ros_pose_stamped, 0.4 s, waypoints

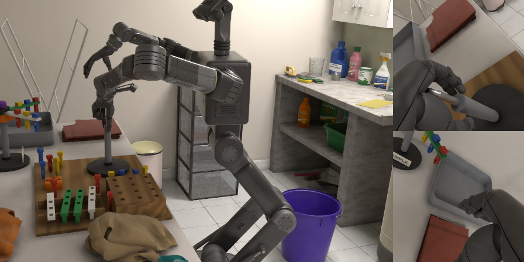R 498 -315 1126, 0 0 -100, 100 0 0, 96, tips 15 -12 123, 21 106 124, 4 106 125, -13 107 122, -28 104 102. L 443 33 994, -1 1 -100, -22 97 1, 35, tips 15 -21 125, 23 -72 125, 6 -72 125, -10 -40 66, -22 -39 59. Base. Camera 324 1787 1542, -12 -94 -30, -99 12 4
right_pose: {position: {x: 0.4977, y: -0.3151, z: 1.1256}, orientation: {x: -0.707, y: -0.707, z: 0.000, w: 0.002}}
right_gripper: {position: 0.0960}
right_thumb: {thumb_x: 0.0150, thumb_y: -0.0120, thumb_z: 0.1231}
right_index: {index_x: 0.0211, index_y: 0.1056, index_z: 0.1242}
right_middle: {middle_x: 0.0040, middle_y: 0.1063, middle_z: 0.1253}
right_ring: {ring_x: -0.0125, ring_y: 0.1067, ring_z: 0.1216}
right_little: {little_x: -0.0281, little_y: 0.1044, little_z: 0.1022}
left_pose: {position: {x: 0.4428, y: 0.0331, z: 0.9936}, orientation: {x: 0.112, y: -0.994, z: -0.005, w: 0.006}}
left_gripper: {position: 0.0355}
left_thumb: {thumb_x: 0.0152, thumb_y: -0.0214, thumb_z: 0.1247}
left_index: {index_x: 0.0234, index_y: -0.0720, index_z: 0.1255}
left_middle: {middle_x: 0.0063, middle_y: -0.0718, middle_z: 0.1252}
left_ring: {ring_x: -0.0100, ring_y: -0.0405, ring_z: 0.0657}
left_little: {little_x: -0.0217, little_y: -0.0391, little_z: 0.0593}
base: {forward: 0.0000, left: 0.0000, turn_left: 0.000}

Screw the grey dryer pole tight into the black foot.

right_pose: {position: {x: 0.4976, y: -0.3164, z: 1.1256}, orientation: {x: -0.707, y: -0.707, z: -0.001, w: 0.002}}
right_thumb: {thumb_x: 0.0149, thumb_y: -0.0120, thumb_z: 0.1231}
left_pose: {position: {x: 0.4406, y: 0.0314, z: 0.9942}, orientation: {x: 0.356, y: -0.934, z: -0.002, w: 0.008}}
left_gripper: {position: 0.0359}
left_thumb: {thumb_x: 0.0149, thumb_y: -0.0209, thumb_z: 0.1249}
left_index: {index_x: 0.0234, index_y: -0.0721, index_z: 0.1255}
left_middle: {middle_x: 0.0062, middle_y: -0.0723, middle_z: 0.1252}
left_little: {little_x: -0.0215, little_y: -0.0391, little_z: 0.0594}
